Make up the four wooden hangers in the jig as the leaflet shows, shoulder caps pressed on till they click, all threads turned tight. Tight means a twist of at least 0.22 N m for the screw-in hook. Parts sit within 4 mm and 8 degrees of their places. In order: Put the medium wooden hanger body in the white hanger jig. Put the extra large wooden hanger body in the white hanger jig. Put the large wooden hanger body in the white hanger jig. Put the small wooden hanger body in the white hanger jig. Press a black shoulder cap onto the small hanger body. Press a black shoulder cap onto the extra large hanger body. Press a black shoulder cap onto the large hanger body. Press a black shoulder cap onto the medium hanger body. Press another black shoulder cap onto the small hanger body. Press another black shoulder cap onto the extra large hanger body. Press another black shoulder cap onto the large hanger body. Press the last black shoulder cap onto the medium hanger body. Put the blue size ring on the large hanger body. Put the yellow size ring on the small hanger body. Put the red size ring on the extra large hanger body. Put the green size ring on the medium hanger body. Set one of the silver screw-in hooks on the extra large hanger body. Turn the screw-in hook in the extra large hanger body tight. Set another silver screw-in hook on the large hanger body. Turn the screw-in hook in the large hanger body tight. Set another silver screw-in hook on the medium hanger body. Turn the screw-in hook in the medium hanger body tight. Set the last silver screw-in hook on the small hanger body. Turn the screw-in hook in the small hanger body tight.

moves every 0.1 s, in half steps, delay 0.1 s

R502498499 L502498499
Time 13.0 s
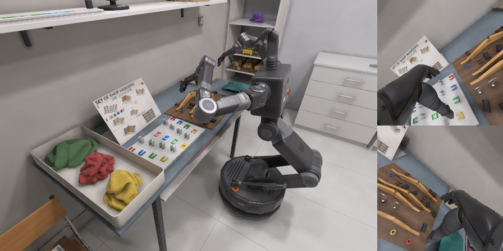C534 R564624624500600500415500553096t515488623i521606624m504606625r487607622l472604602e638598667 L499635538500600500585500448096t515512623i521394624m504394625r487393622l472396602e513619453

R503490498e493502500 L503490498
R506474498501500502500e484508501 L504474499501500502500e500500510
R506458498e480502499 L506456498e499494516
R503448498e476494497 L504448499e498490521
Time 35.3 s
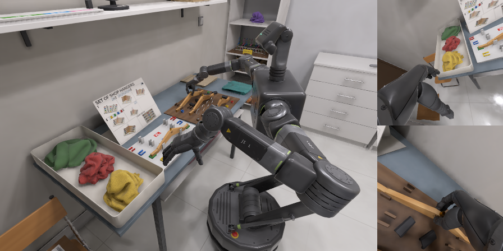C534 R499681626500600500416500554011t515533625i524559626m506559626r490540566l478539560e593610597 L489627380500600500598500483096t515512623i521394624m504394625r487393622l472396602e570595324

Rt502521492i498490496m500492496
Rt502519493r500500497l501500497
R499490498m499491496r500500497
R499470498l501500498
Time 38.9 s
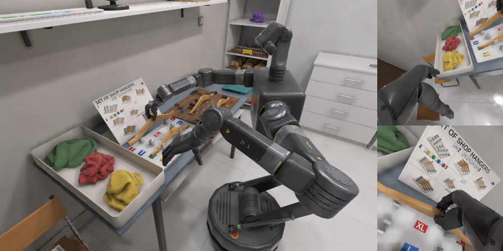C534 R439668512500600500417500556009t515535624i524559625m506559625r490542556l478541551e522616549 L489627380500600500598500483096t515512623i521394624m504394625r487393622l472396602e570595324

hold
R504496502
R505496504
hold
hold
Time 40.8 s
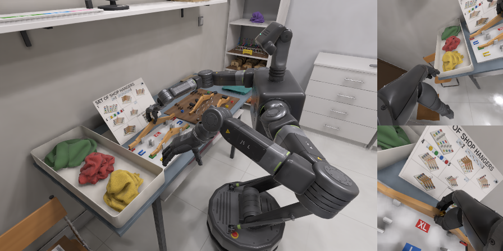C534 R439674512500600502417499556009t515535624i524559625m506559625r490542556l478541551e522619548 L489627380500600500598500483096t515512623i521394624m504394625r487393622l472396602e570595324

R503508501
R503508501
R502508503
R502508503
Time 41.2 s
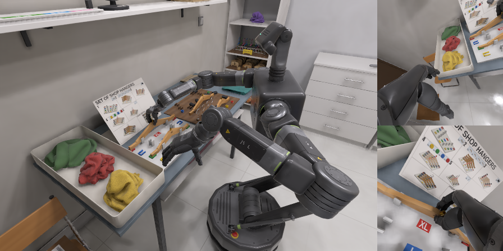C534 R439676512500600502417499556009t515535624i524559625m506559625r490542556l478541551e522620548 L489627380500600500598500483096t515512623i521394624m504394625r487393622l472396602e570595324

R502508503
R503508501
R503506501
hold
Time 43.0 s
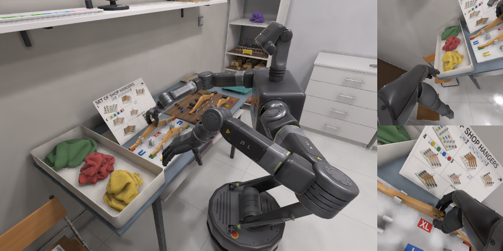C534 R439678512500600502417499556026t515526625i524567626m506567625r490540562l478540556e522621548 L489627380500600500598500483096t515512623i521394624m504394625r487393622l472396602e570595324

R507430510r500500502l501500502e503464518
R515416519500498500500r500500502e508460529
R537432543r500500502e525468553
R555460566l500500501e542480575
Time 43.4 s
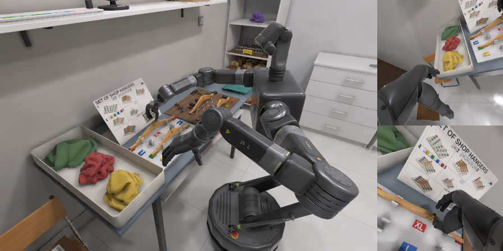C534 R441666514499600502417498555028t515525625i524568626m506568626r490540565l479539558e522614552 L489627380500600500598500483096t515512623i521394624m504394625r487393622l472396602e570595324

R567486583
R572500586
R572504586
R574506585
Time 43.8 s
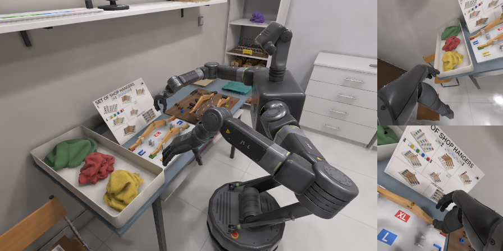C534 R453661529499600502417498555028t515525625i524568626m506568626r490540566l478539559e534612569 L489627380500600500598500483096t515512623i521394624m504394625r487393622l472396602e570595324

R572506586497498499500e586496572
R572506586e589492565
R572506586e590492557
R572508586e597494552
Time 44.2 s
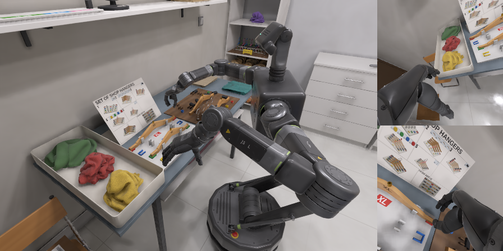C534 R468662547499600501416499554028t515525625i524568626m506568626r490540566l478539559e551612584 L489627380500600500598500483096t515512623i521394624m504394625r487393622l472396602e570595324

R570506588
R571506585
R571506585
R571506585
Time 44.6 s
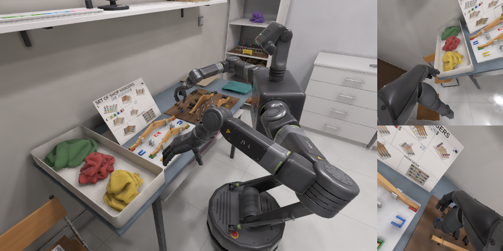C534 R483664565499600501416499554028t515525625i524568626m506568626r490540566l478539559e572610593 L489627380500600500598500483096t515512623i521394624m504394625r487393622l472396602e570595324

R568504584
R571506585499498498500
R569506586
R571506585
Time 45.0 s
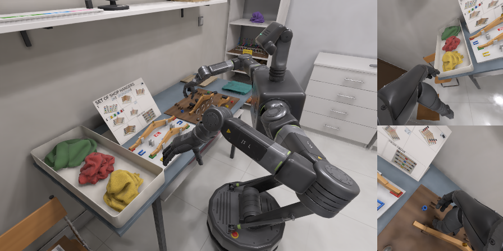C534 R500666584500600500416500554028t515525625i524568626m506568626r490540566l478539559e598607597 L489627380500600500598500483096t515512623i521394624m504394625r487393622l472396602e570595324

R569506586
R568506584
R562506576
R553504566
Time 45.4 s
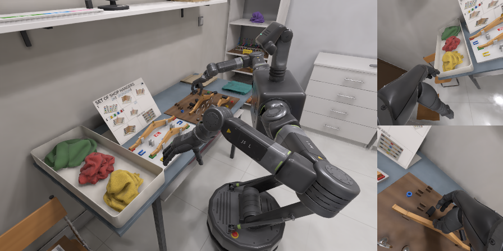C534 R513667600500600500416500554028t515525625i524568626m506568626r490540566l478539559e611603595 L489627380500600500598500483096t515512623i521394624m504394625r487393622l472396602e570595324

R540504550e538498491
R528502537e526498492
R513500518e512500496
hold
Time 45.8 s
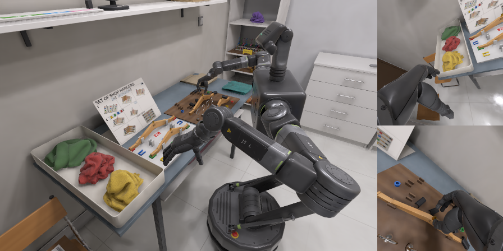C534 R522668611499600500416499554028t515525625i524568626m506568626r490540566l478539559e619601593 L490627380500600500598500483096t515512623i521394624m504394625r487393622l472396602e570595324

R497498499
hold
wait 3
R496500498
hold
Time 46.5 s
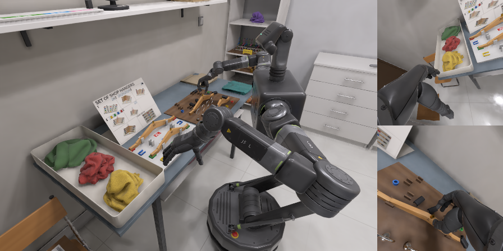C534 R522668612500600500416500554028t515525625i524568626m506568626r490540566l478539559e620602593 L490627380500600500598500483096t515512623i521394624m504394625r487393622l472396602e570595324

R496500498
hold
hold
R497504499
R499524498
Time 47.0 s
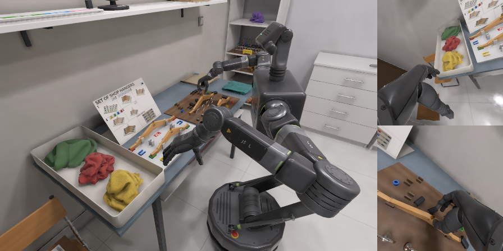C534 R522668612500600500416500554028t515525625i524568626m506568626r490540566l478539559e619602593 L490627380500600500598500483096t515512623i521394624m504394625r487393622l472396602e570595324

R499544498
R500556500
R500556500t500504500i500496500m500497500
R500540500t500506500i500494500m500495500
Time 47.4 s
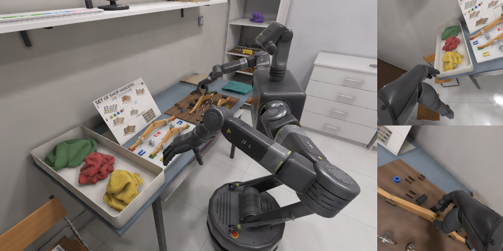C534 R522676612500600500416500554028t515525625i524568626m506568626r490540566l478539559e617602594 L490627380500600500598500483096t515512623i521394624m504394625r487393622l472396602e570595324

R497520499t500506500i500494500m500495500
R497506499t500505500i500493500m500494500
Rt500505500i500494500m500494500
Rt500505500i500493500m500494500
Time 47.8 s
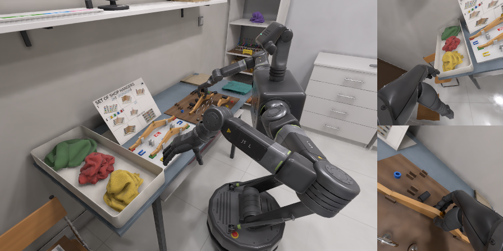C534 R522682612500600500416500554015t515532625i524561626m506562626r490540566l478539559e615603594 L490627380500600500598500483096t515512623i521394624m504394625r487393622l472396602e570595324

Rt500500499i499498499m500494499
Rt500506498i499496498m500498498
Rt501515495i498494497m500496497r500500498l501500498
Rt502522493i498491497m500494497r500500497
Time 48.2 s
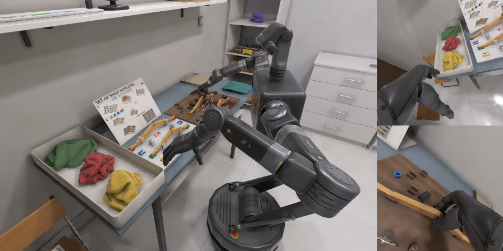C534 R522682612500600500416500554011t515531625i524558626m506558626r490540566l478539559e615603594 L490627380500600500598500483096t515512623i521394624m504394625r487393622l472396602e570595324

Rt502521493i498490497m499492497l501500497
Rt502519493m499492496r500500497
R498486501i498489496m499491496r500500497l501500498
R498466501l500500498
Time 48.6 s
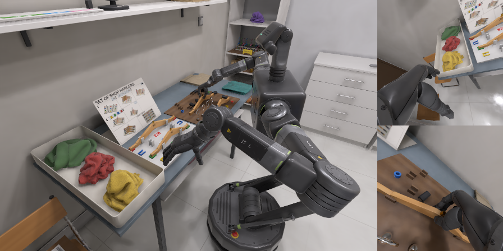C534 R522682612500600500416500554009t515534624i524558626m506559625r490540562l479540556e615603594 L490627380500600500598500483096t515512623i521394624m504394625r487393622l472396602e570595324

R493444490r500500497l500500498
R483428473
R468432450m500492496r500501497l500501498
R453450428
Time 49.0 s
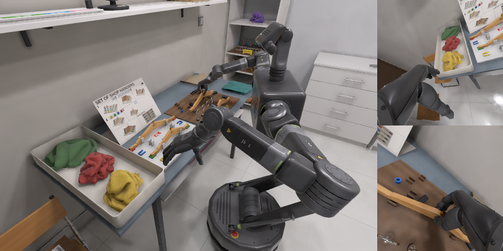C534 R521672609499600500416500554009t515534624i524558626m506558625r490540559l479540554e618602594 L490627380500600500598500483096t515512623i521394624m504394625r487393622l472396602e570595324

R443470413
R439482408r500501499l500501498
R438488407
R439492408
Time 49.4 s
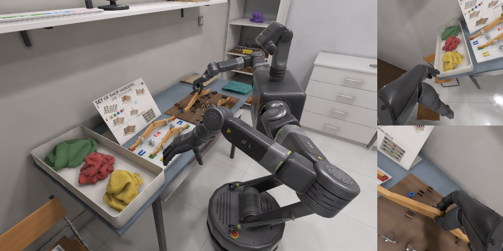C534 R510664593500600500416500554009t515534624i524558626m507558625r490541557l478541552e608604596 L490627380500600500598500483096t515512623i521394624m504394625r487393622l472396602e570595324

R441494407r500501499
R441494407499502498500e404514498
R440494406e397510491
R440492406
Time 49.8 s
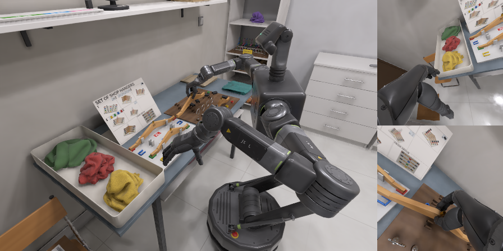C534 R498663573500600500416500554009t515534624i524558626m507558625r490542556l478541551e589608597 L489627380500600500598500483096t515512623i521394624m504394625r487393622l472396602e570595324

R441496407
R441494407
R442494409
R441494407e399506453
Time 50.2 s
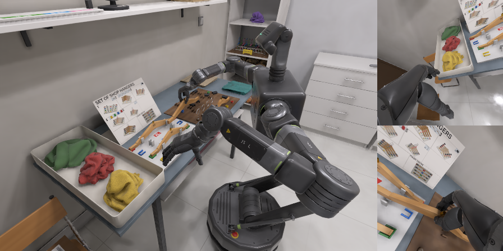C534 R485662554500600500416500554009t515534624i524558626m507558625r490542556l478541551e567611592 L489627380500600500598500483096t515512623i521394624m504394625r487393622l472396602e570595324

R440494406e402504446
R444494408501502502500e406502438
R444494408e412504432
R444494408e418504428
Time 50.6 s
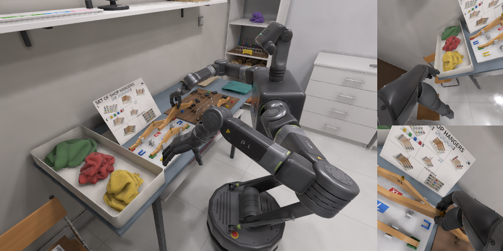C534 R472661532500600500417500555009t515534624i524558626m507558625r490542556l478541551e542612577 L489627380500600500598500483096t515512623i521394624m504394625r487393622l472396602e570595324

R444498408e422502423
R445500409
R446508415
R454516427
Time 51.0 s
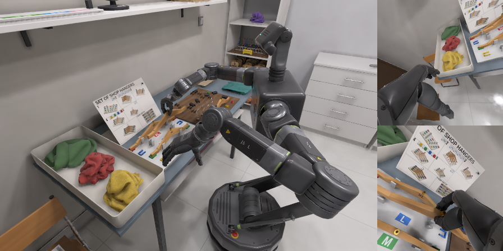C534 R461661515500600500417500555009t515534624i524558626m507558625r490542556l478541551e530613564 L489627380500600500598500483096t515512623i521394624m504394625r487393622l472396602e570595324

R469526448
R485530474
R497524495
R501510502
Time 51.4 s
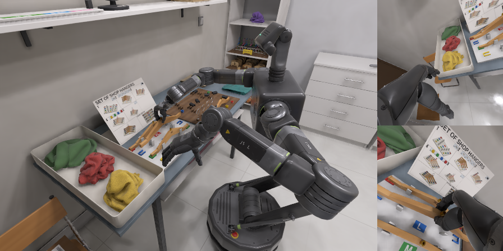C534 R453667503500600501417500555009t515534624i524558626m507558625r490542556l478541551e523616552 L489627380500600500598500483096t515512623i521394624m504394625r487393622l472396602e570595324

R502500503
hold
hold
hold
hold
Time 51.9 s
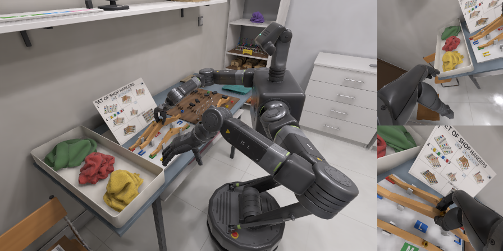C534 R453668503500600500417500555009t515534624i524558626m507558625r490542556l478541551e523617552 L489627380500600500598500483096t515512623i521394624m504394625r487393622l472396602e570595324

R504496502
R505496504
R505496504
R504496502499502498500
hold
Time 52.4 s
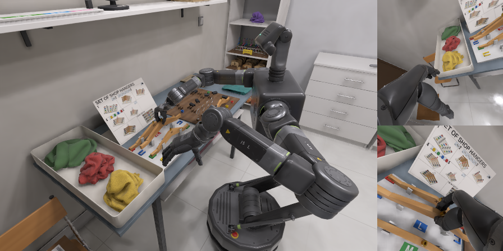C534 R454668503500600500417500555009t515534624i524558626m507558625r490542556l478541551e523617553 L489627380500600500598500483096t515512623i521394624m504394625r487393622l472396602e570595324

R501498502500500500500
R501498502
R501500502501500502500
R500504500501502502500
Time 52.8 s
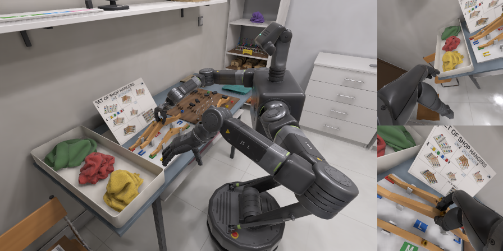C534 R454668503500600500417500556009t515534624i524558626m507558625r490542556l478541551e523617553 L489627380500600500598500483096t515512623i521394624m504394625r487393622l472396602e570595324

R501508497502504503500
R501510497501504504500e497500492
R500510500
R498508501500502500500
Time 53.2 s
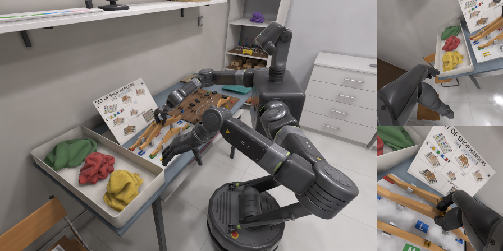C534 R453670503498600501418498557009t515534624i524558626m507558625r490542556l478541551e523618551 L489627380500600500598500483096t515512623i521394624m504394625r487393622l472396602e570595324

R501510502
R503508501
R503508501t503519494i499490497m499491496r499501500
R503508501
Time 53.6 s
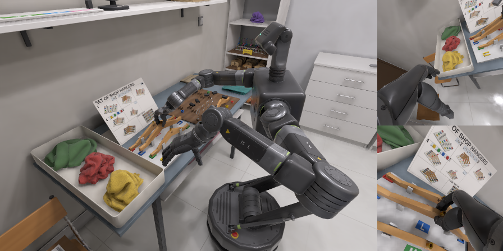C534 R453673503499600501419498558009t515534624i524558626m507558625r490542556l478541551e523619551 L489627380500600500598500483096t515512623i521394624m504394625r487393622l472396602e570595324

R501508502
R501508502
R501508502
R503508501
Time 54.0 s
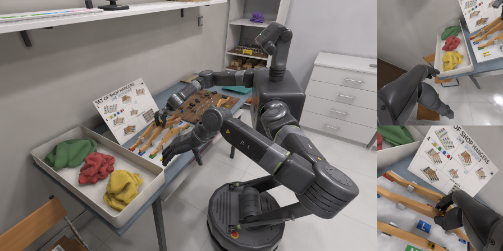C534 R453675503499600501419498558009t515534625i525558626m506558625r489543556l478541551e523620551 L489627380500600500598500483096t515512623i521394624m504394625r487393622l472396602e570595324

R503508501
R501508502
R501508502
R501508502
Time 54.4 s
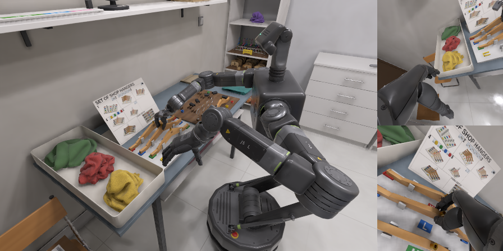C534 R453677503499600501419498558009t515534625i525558626m506558625r489543556l478541551e523621550 L489627380500600500598500483096t515512623i521394624m504394625r487393622l472396602e570595324

R501508502
R503506501
R503502501
hold
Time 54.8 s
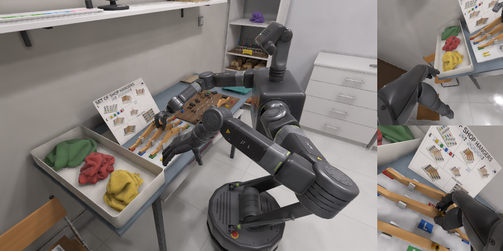C534 R453679503498600501419498558009t515534625i525558626m506558625r489543556l478541551e523622550 L489627380500600500598500483096t515512623i521394624m504394625r487393622l472396602e570595324

hold
R503500501t502513496i498494498m499494498
R503496501t501503499i500499499m500499499
Rt500499500i500501500m500501500
Rt500498500i500501500m500501500
Rt500498500i500502500m500502500
Rt500498500i500502500m500502500
Rt500494500i500508500m500506500r500499502l500499501
Ri499508500m500506500r500500504l501498505
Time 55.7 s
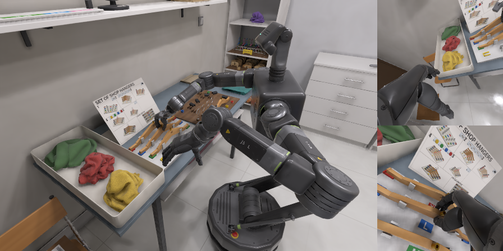C534 R453679502499600501419498558015t515531625i525561626m506561626r489543556l478541551e523622550 L489627380500600500598500483096t515512623i521394624m504394625r487393622l472396602e570595324

Ri499505499r500498506l500499504
Rr500499503
Rt500501500i499499500m500499500r500500502l501499504
R501482502t500499500i500501500m500501500r500500502l501499504
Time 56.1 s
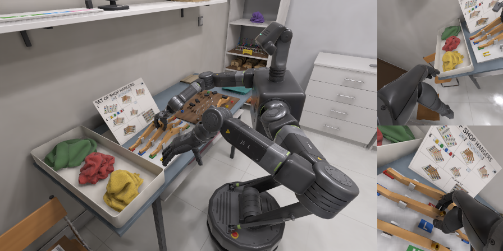C534 R453678502499600501419498558026t515526625i524567625m506567626r490541561l478540555e523622550 L489627380500600500598500483096t515512623i521394624m504394625r487393622l472396602e570595324

R502460503i500501500
R505432511r500500502e500462514
R511414519r500500502l500500501e505454525
R526426545500498500500e520462547
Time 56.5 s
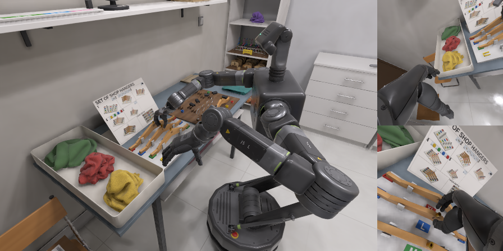C534 R454671503498600501419498558028t515525625i524568625m506568626r490541564l478539559e523618552 L489627380500600500598500483096t515512623i521394624m504394625r487393622l472396602e570595324

R543456573r500499501e540478572
R553482595e557490587
R557498599r500499501l501500500e570498588
R558502598499498498500e576498581
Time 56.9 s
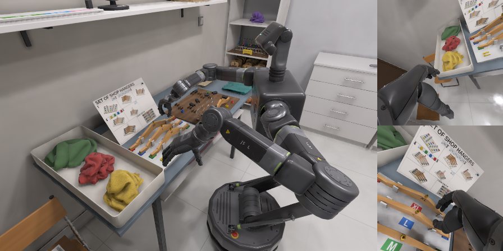C534 R461661516498600501418498557028t515525625i524568625m506568626r490541565l478539559e531613565 L489627380500600500598500483096t515512623i521394624m504394625r487393622l472396602e570595324

R560504594e581496575
R564506592e588496571
R565506594e594494566
R568506591500498500500e599492558
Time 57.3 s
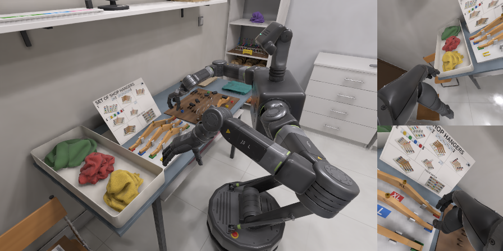C534 R474662536499600501418498557028t515525625i524568625m506568626r490540566l479539559e548612581 L489627380500600500598500483096t515512623i521394624m504394625r487393622l472396602e570595324

R571506589
R575504584
R578506582499500498500
R581506578499498498500
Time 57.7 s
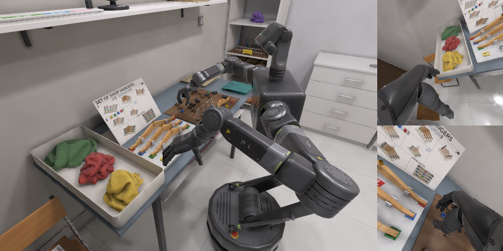C534 R488663555498600501417498556028t515525625i524568625m506568626r490540566l479539559e570611593 L489627380500600500598500483096t515512623i521394624m504394625r487393622l472396602e570595324

R583504574
R588506571
R591506568
R593506564499498498500
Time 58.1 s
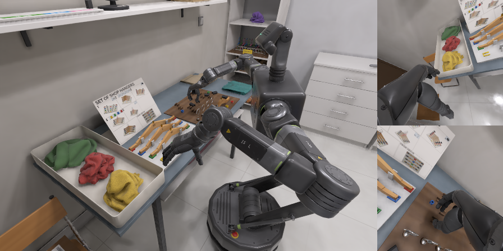C534 R506665570499600500417499555028t515525625i524568625m506568626r490540566l479539559e595607597 L489627380500600500598500483096t515512623i521394624m504394625r487393622l472396602e570595324

R593506560
R595506556e617470468
R595506553e615470459
R597506552e611472450
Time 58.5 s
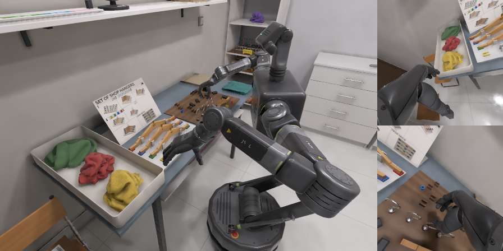C534 R526666583499600500416499554028t515525625i524568625m506568626r490540566l479539559e621601593 L490627380500600500598500483096t515512623i521394624m504394625r487393622l472396602e570595324

R597506549501498497500
R592504546
R583504540
R563504532
